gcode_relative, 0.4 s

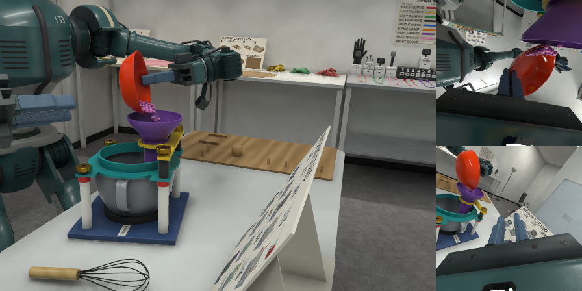R 569 -218 307, 24 97 -1, 69 -16 71, 20. L 409 85 303, -43 -89 -14, 89 -45 9, 3. Base. Camera 1096 -540 439, -58 76 -29, 79 62 4

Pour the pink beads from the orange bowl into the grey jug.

T2 G91 G1 X6.3 Y5.1 Z1.4 A-4.0 B6.3 C-0.5 S0.0
